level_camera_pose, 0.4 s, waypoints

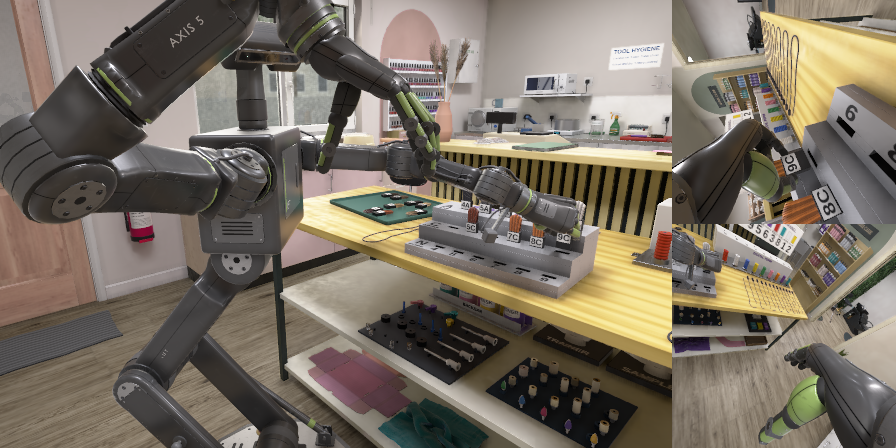R 43 70 486, 0 100 0, 99 0 -10, 96, tips 15 -12 123, 21 106 124, 4 106 125, -13 107 122, -28 104 102. L 515 302 911, 61 55 57, -68 -1 73, 16, tips 15 -24 124, 15 -67 125, 7 -44 66, -10 -42 59, -21 -41 53. Base. Camera 421, -1 28 96, 100 2 0
R511517371500600500599500490096t500500500i500500500m500500500r500500500l500500500 L629576478561555557432499573016t500500500i500500500m500500500r500500500l500500500 B500500500

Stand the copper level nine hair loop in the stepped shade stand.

R511517372500600500599500490096 L628578478562553558432499573001t500495499i501505499
